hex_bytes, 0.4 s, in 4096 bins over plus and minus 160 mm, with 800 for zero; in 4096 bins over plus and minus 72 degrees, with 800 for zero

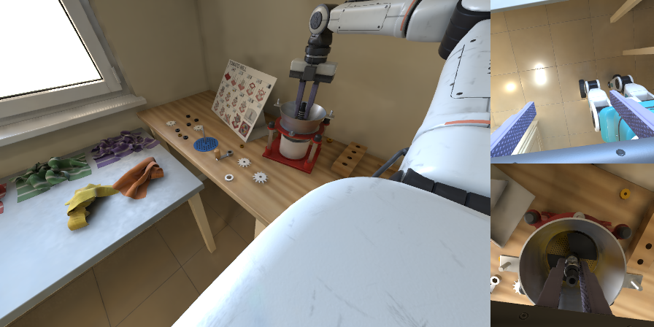R 209 277 569, 0 100 0, 86 0 -51, 25. L -323 159 -146, 0 100 0, 70 0 72, 128. Base. Head -46 43. Camera 467, 0 68 73, 100 0 0

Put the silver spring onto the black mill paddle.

8057FD86D800800800D86800800800800800800000800800800800800
